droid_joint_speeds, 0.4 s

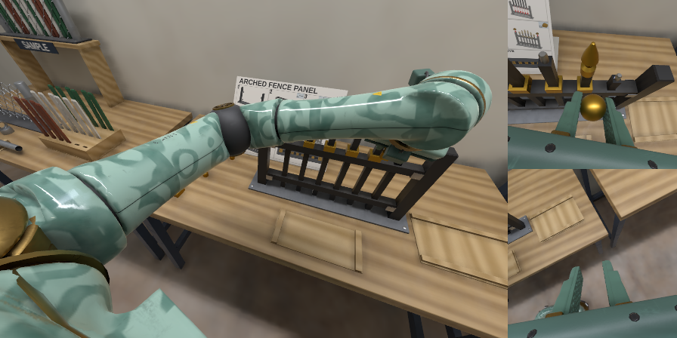R joints 127 95 -73 120 138 -123 -113, 408 -463 394, 50 0 -86, 0 -100 0, 28. L joints 93 9 -71 91 78 -121 -67, 633 5 284, 70 4 -72, 4 -100 -1, 28. Torso joints 232. Base. Head 35 44. Camera 180 47 550, 59 42 -69, 58 -82 0

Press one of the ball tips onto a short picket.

[0.00, 0.00, 0.00, 0.00, 0.00, 0.00, 0.00, 0.74, 0.07, -0.26, 0.01, -0.43, -0.17, 0.25, -0.28, 1.00, 0.000, 0.000, 0.000, 0.000, 0.00, 0.00]
